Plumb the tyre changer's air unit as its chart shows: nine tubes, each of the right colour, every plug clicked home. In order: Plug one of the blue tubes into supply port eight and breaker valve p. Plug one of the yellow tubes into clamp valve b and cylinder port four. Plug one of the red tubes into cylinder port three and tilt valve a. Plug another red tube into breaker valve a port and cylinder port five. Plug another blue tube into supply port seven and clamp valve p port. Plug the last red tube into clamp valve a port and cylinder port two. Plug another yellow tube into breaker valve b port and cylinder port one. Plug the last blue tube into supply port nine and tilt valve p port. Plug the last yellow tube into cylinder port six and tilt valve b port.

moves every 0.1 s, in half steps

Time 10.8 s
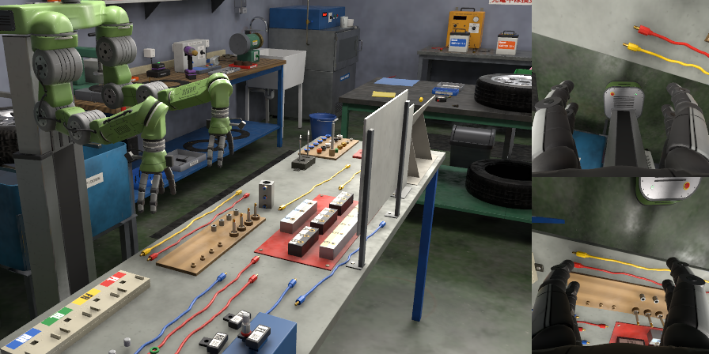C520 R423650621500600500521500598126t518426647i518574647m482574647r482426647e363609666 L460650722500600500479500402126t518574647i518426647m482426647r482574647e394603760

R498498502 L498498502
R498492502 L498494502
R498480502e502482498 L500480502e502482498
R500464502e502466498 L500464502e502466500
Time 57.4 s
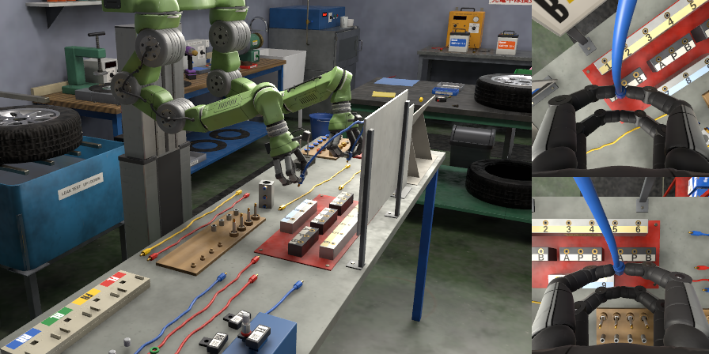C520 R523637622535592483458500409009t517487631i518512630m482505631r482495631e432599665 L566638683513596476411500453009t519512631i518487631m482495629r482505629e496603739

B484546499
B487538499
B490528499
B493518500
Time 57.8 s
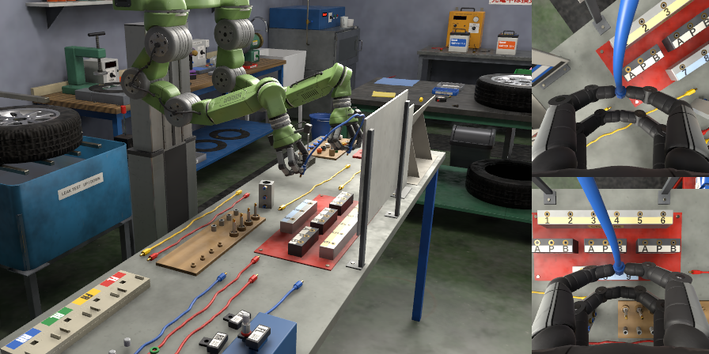C520 R525637641535592483457499410009t517487631i518512630m482505631r482495631e434599682 L569638702513596475411500454009t519512631i518487631m482495629r482505629e499603756

B497509500
hold
hold
hold
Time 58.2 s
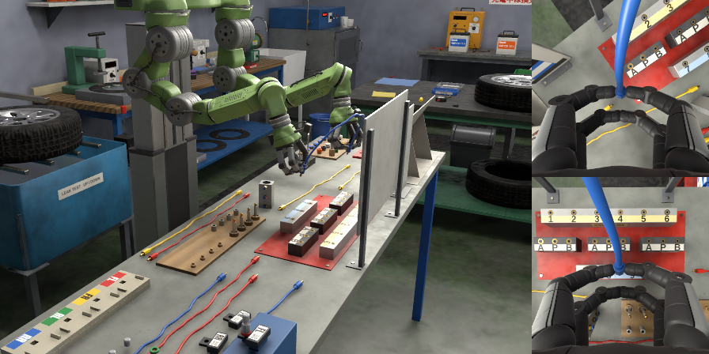C520 R525638644535592483457500410009t517487631i518512630m482505631r482495631e435599684 L569638704513596476411500454009t519512631i518487631m482495629r482505629e499603758

hold
hold
hold
hold
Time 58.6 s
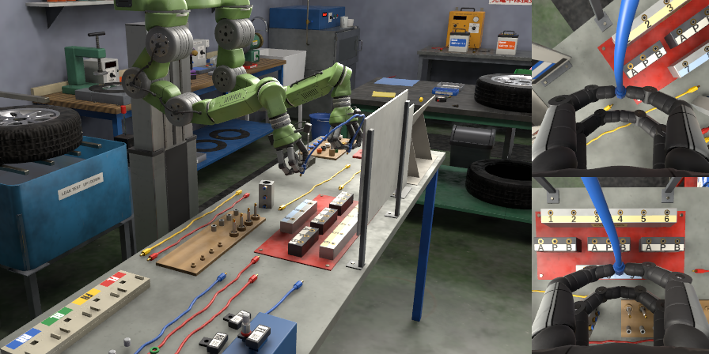C520 R525637644535592483457500410009t517487631i518512630m482505631r482495631e434599684 L569638705513596476411500454009t519512631i518487631m482495629r482505629e499603759

R504514509498498498500e502514500 L499500496502500500500e502498498
R512532519498496498500 L501504488504500501500
R518552531499494496500 L502506482505498503500
R521566535497492493500 L502506480507498504500
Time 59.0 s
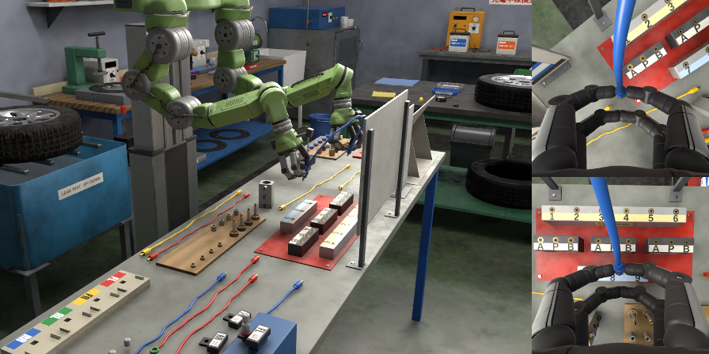C520 R528644648537592484459500409009t517487631i518512630m482505631r482495631e434602685 L569639703512597478412500453009t519512631i518487631m482495629r482505629e500602757

R512580527 L502508480507498504500t499481487i501530474
R504582517 L500508480507498504500
R500570508500498498500 L500504484505498503500
R498550502 L499504487503498503500
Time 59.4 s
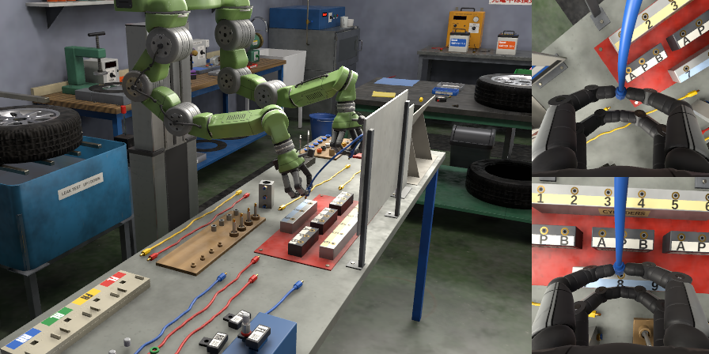C520 R530660652539591484462500408009t517487631i518512630m482505631r482495631e432607686 L570641699509598484412500452009t517513631i518487631m482495629r482505629e504599752

R498526500
R498508502
hold
hold
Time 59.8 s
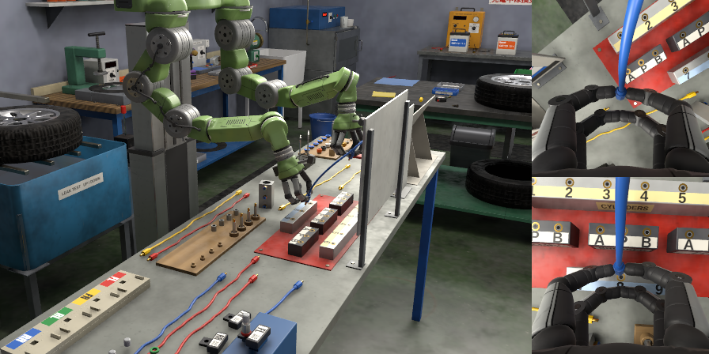C520 R530664652539591484462500407009t517487631i518512630m482505631r482495631e432609686 L570641698508598484412500452009t517513631i518487631m482495629r482505629e504599751

hold
hold
hold
hold
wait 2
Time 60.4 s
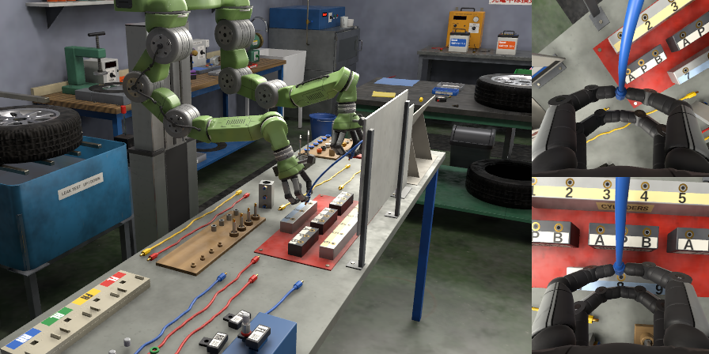C520 R530664652539591484462500407009t517487631i518512630m482505631r482495631e432609686 L570641698508598484412500452009t517513631i518487631m482495629r482505629e504599751

R492510500
R488520499
R488520499
R491514502
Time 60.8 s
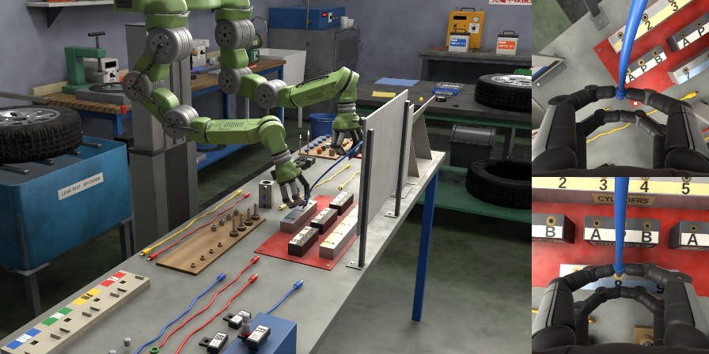C520 R528667651539591484462500407009t517487631i518512630m482505631r482495631e431609687 L570641698508598484412500452009t517513631i518487631m482495629r482505629e504599752

R495512503
R495510503
R495508503
R495508503
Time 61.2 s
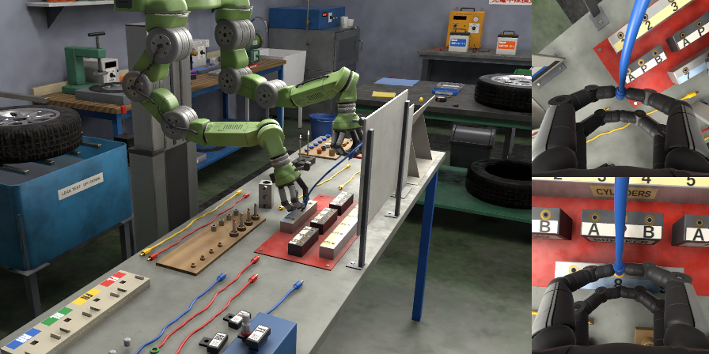C520 R528670652539591484462500407009t517487631i518512630m482505631r482495631e430610687 L570641698508598484412500452009t517513631i518487631m482495629r482505629e504599751

R493502505502500509500
R487500505506500518500
R484500507511500525500
R482502508512500529500e544492485 Le502498498
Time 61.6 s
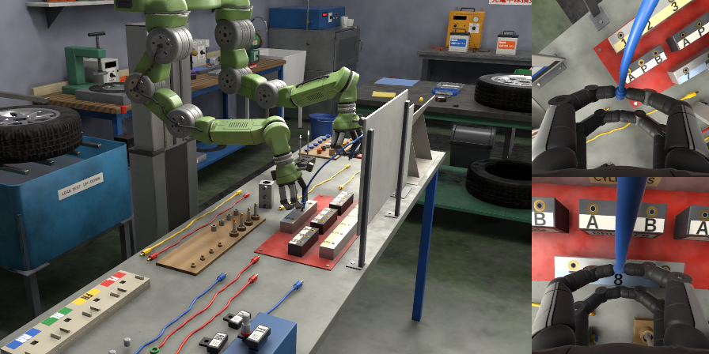C520 R526670653527596489462500407009t517487631i518512630m482505631r482495631e434608685 L570641698508598484412500452009t517513631i518487631m482495629r482505629e504599752

R486500507513500532500
R490500506513500532500 L498498502
R495500503510500521500
R498502502504500509500
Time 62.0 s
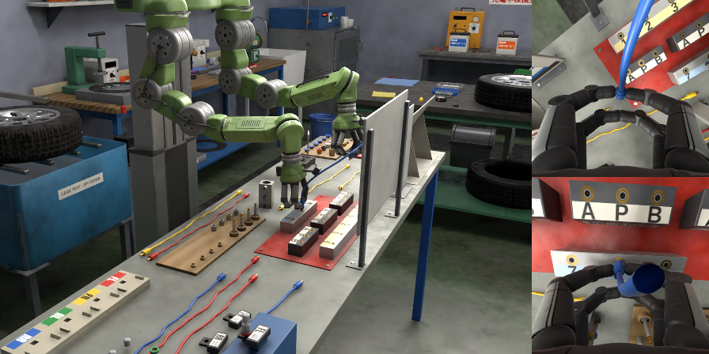C520 R525669653511599496462500407009t517487631i518512630m482505631r482495631e444605682 L570641697508598484412500452009t517513631i518487631m482495629r482505629e504599751

Lt502481488i499530474
Li499530474
Li499530473
Lt500481487i499530474
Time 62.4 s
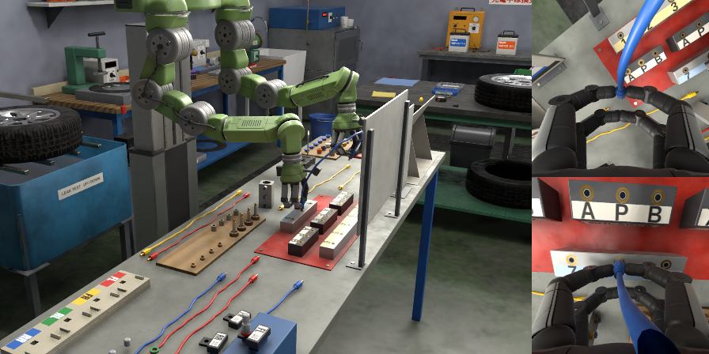C520 R525669653510599496462500407009t517487631i518512630m482505631r482495631e445605682 L570641698508598484412500452009t519512631i518488631m482495629r482505629e504599752

Li499530474
Li499530474
Rt502519487i499471477 Li499530474
Li499530474
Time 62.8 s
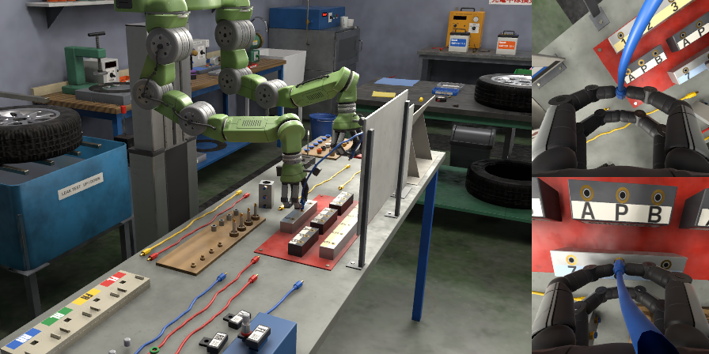C520 R525669653510599496462500407009t519487631i518512630m482505631r482495631e445605682 L570641698508598484412500452009t519513631i518488631m482495629r482505629e504599752

Li499530474
Li499530474
Li499530474
R500506502 Li499530474
